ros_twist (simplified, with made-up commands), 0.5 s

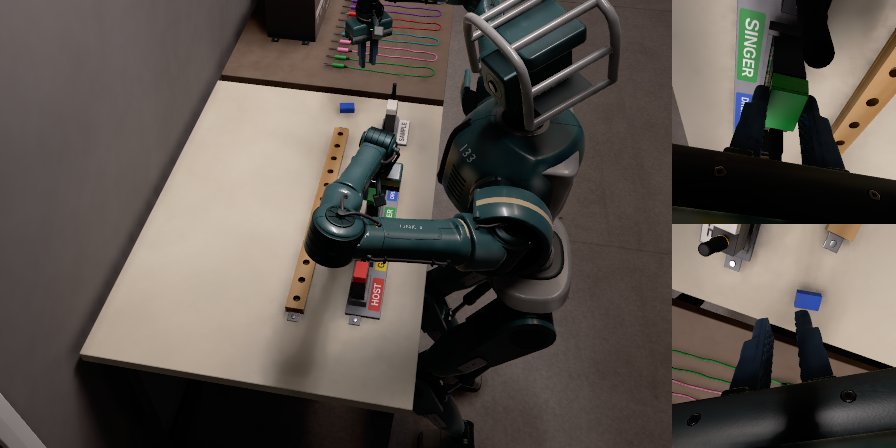R 378 -410 1053, -1 0 -100, 82 58 -1, 19. L 301 -12 966, 3 -26 -96, 100 0 3, 25. Base. Camera 217 989 1995, 11 -65 -75, -98 -18 1

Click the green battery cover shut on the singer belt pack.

right_twist: {linear: {x: 0.000, y: 0.000, z: 0.000}, angular: {x: 0.00, y: 0.00, z: 0.00}}
right_gripper: {position: 0.019}
left_twist: {linear: {x: -0.007, y: -0.008, z: -0.003}, angular: {x: -0.01, y: 0.02, z: 0.00}}
left_gripper: {position: 0.000}
cmd_vel: {linear: {x: 0.000, y: 0.000}, angular: {z: 0.000}}
